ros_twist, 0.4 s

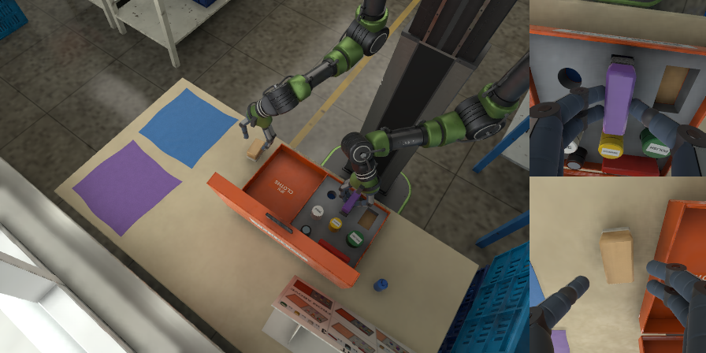R 400 -352 885, 20 3 -98, -14 99 0, 61, tips 0 -39 145, 12 38 146, -12 38 147. L 388 36 875, 13 -4 -99, -2 100 -5, 21, tips 0 19 144, 12 -19 146, -12 -20 146. Base. Camera 949 88 1964, -37 -27 -89, -60 80 1

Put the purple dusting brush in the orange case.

right_twist: {linear: {x: 0.000, y: 0.000, z: 0.000}, angular: {x: 0.00, y: 0.00, z: 0.00}}
right_gripper: {position: 0.061}
right_thumb: {thumb_x: 0.000, thumb_y: 0.000, thumb_z: 0.000}
right_index: {index_x: 0.000, index_y: 0.000, index_z: 0.000}
right_middle: {middle_x: 0.000, middle_y: 0.000, middle_z: 0.000}
left_twist: {linear: {x: -0.002, y: 0.000, z: -0.015}, angular: {x: 0.00, y: 0.00, z: 0.00}}
left_gripper: {position: 0.007}
left_thumb: {thumb_x: 0.000, thumb_y: 0.000, thumb_z: 0.000}
left_index: {index_x: 0.000, index_y: 0.002, index_z: 0.000}
left_middle: {middle_x: 0.000, middle_y: 0.002, middle_z: -0.002}
cmd_vel: {linear: {x: 0.000, y: 0.000}, angular: {z: 0.000}}
